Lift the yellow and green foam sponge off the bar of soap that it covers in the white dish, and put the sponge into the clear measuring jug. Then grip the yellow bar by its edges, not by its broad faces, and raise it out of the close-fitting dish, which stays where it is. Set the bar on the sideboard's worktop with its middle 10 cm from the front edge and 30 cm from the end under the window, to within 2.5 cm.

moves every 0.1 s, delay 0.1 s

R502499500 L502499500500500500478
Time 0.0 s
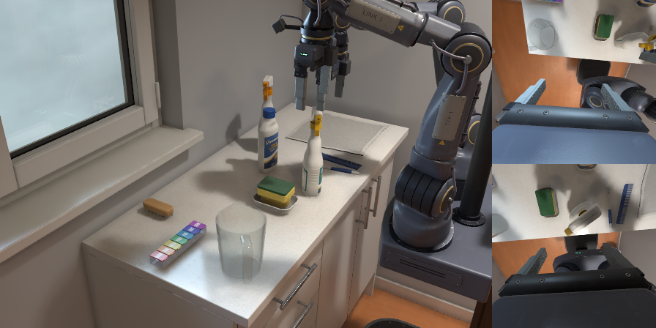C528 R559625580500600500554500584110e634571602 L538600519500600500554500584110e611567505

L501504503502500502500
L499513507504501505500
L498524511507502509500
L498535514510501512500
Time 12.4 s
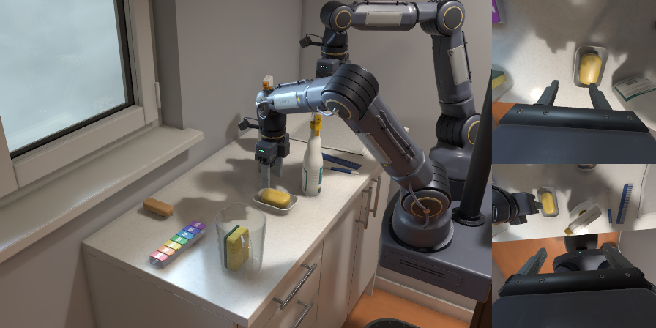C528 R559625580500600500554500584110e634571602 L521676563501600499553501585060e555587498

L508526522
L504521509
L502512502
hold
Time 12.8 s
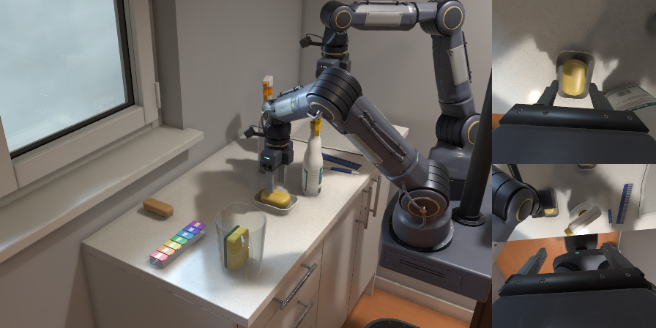C528 R559625580500600500554500584110e635571602 L524687571500600499553501585060e548591506

hold
hold
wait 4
L501506500501501500500
L501513500
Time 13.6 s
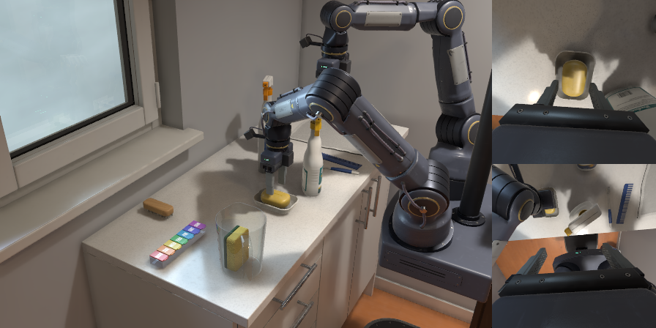C528 R559625580500600500554500584110e634571602 L524687571500600499553501585060e548592506

L501515499
L501513500
L501511500e493507501
L501508500
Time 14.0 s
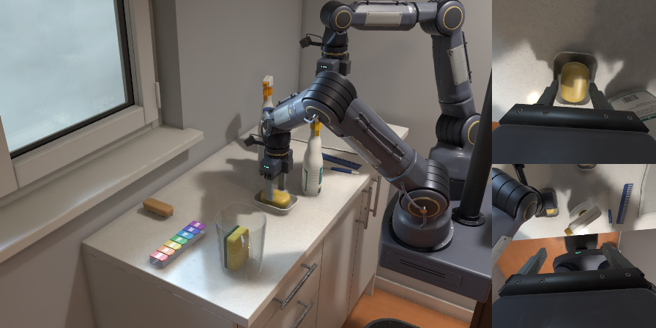C528 R559625580500600500554500584110e634571602 L524693571500600500554500584060e546594507

L501505500
hold
hold
L502500500500501500488
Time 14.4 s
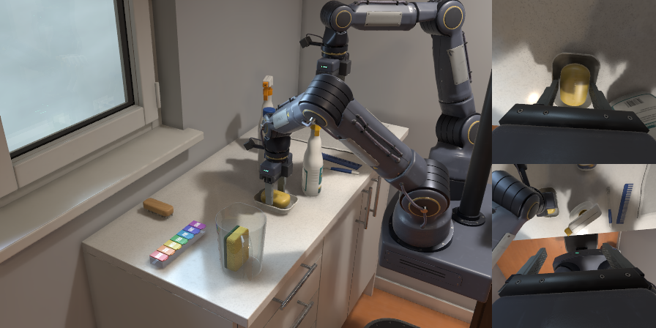C528 R559625580500600500554500584110e635571602 L523695571500600500554500584060e544595508

hold
L501500500501500500500
hold
hold
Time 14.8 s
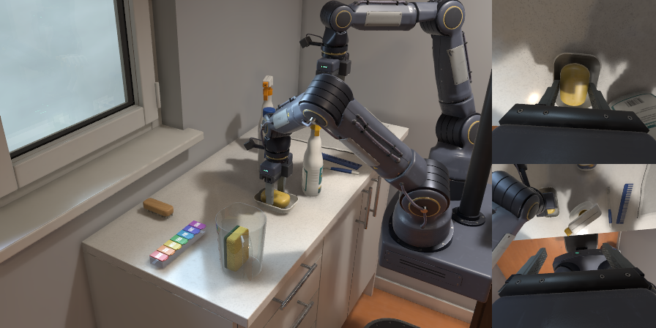C528 R559625580500600500554500584110e634571602 L523695571500600500554500584055e544595507

hold
L502498500
L502490500500500500492
L501480499
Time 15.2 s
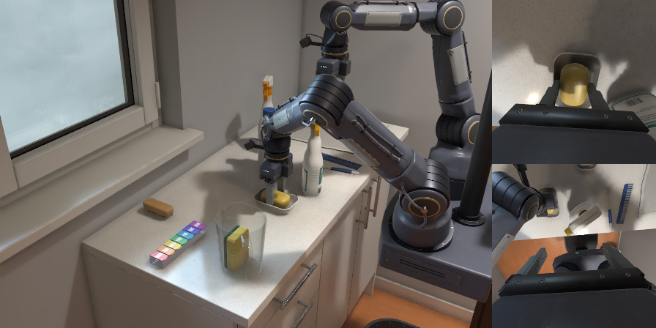C528 R559625580500600500554500584110e634571602 L524695571500600501554499584054e544595507

L500473492
L500472482
L499483466
L498495452
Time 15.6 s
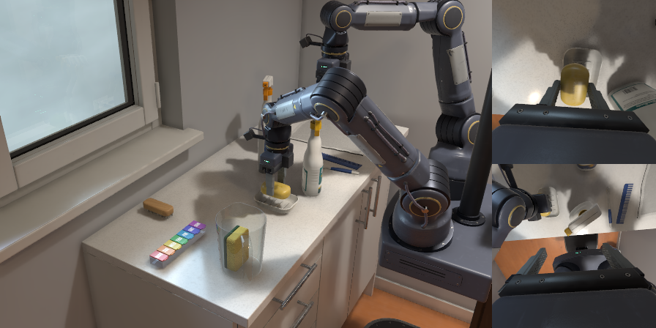C528 R559625580500600500554500584110e635571602 L523685565500600501554499584054e550590502

L497500445
L498502444
L498508451e517495478
L499516460e507501484
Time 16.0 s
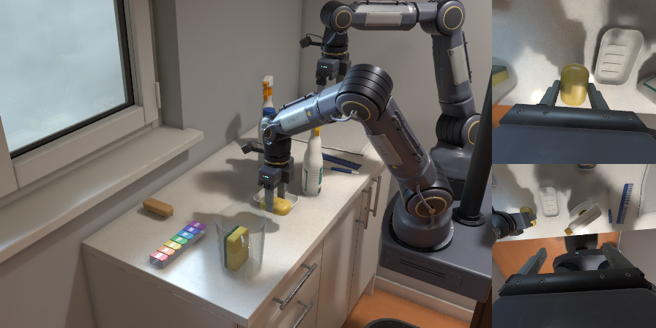C528 R559625580500600500554500584110e634571602 L522686543500600501554499584054e560585490

L500521475
L501520491
L501513499
hold
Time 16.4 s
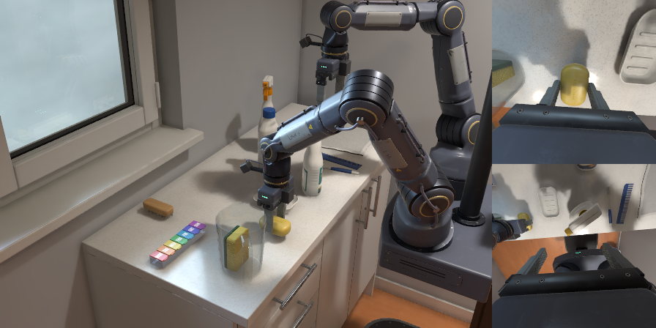C528 R559625580500600500554500584110e634571602 L521694534500600501554499584054e560586486

L501499500
hold
hold
L501502501
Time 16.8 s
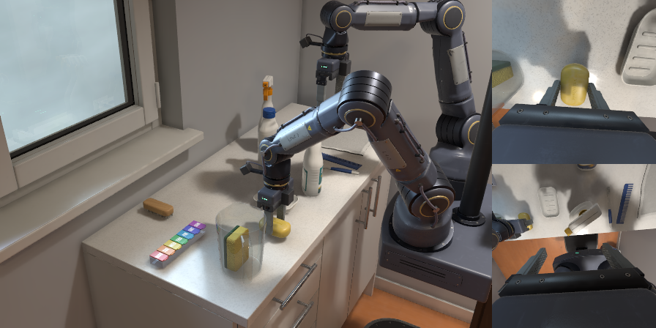C528 R559625580500600500554500584110e634571602 L521695534500600501554499584054e559586486

L501505501
L501507500499500500500
L502506500499500500516
hold
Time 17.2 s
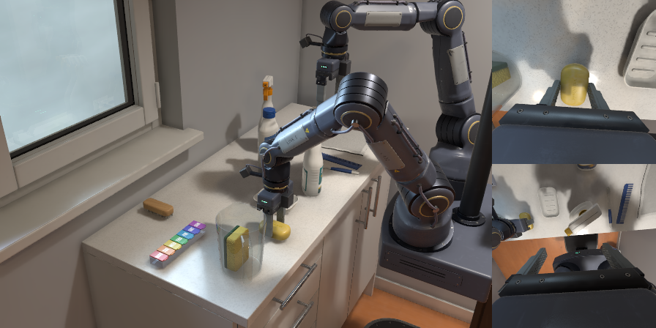C528 R559625580500600500554500584110e634571602 L521697534500600500554500584054e558587487

L501500501
hold
hold
hold
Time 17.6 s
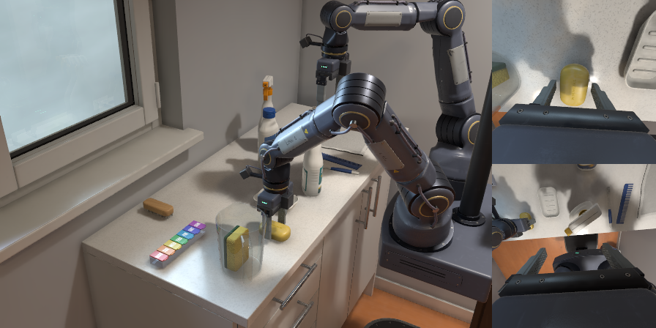C528 R559625580500600500554500584110e634571602 L521698534500600500554500584070e557588487

L502498500500500501510
L502490500
L501480500500500500520
L501468500
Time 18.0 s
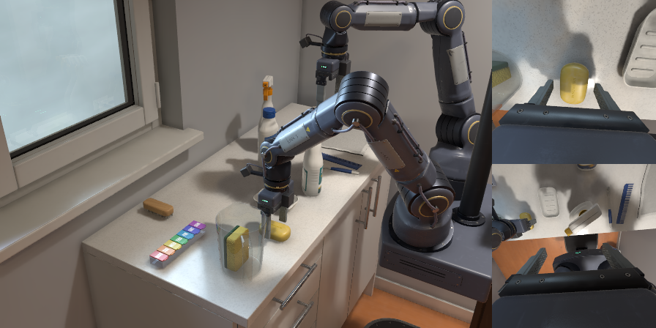C528 R559625580500600500554500584110e634571602 L521695534500600500554500584086e558587487

L501458500
L502455501
L501457500
L501467500
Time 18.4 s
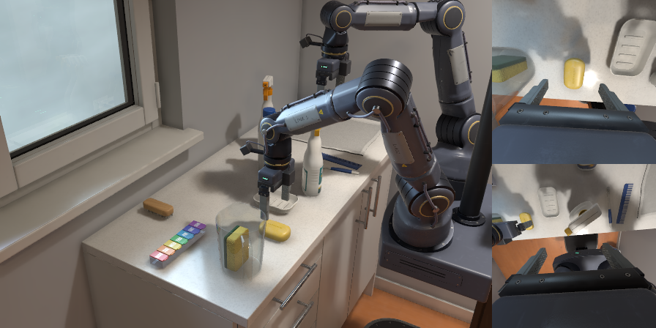C528 R559625580500600500554500584110e634571602 L521678534500600500554500584100e568581486

L501478500
L501489501
hold
L502499500
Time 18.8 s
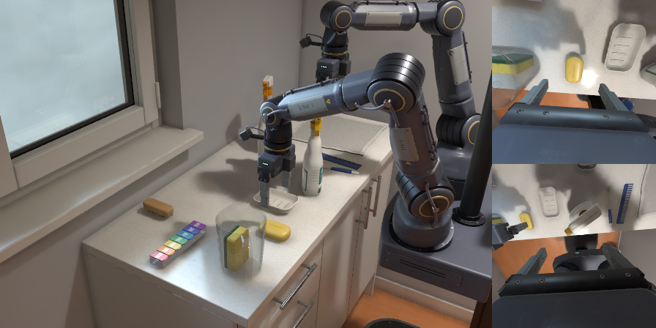C528 R559625580500600500554500584110e634571602 L521670534500600500554500584100e573578486

hold
hold
hold
hold
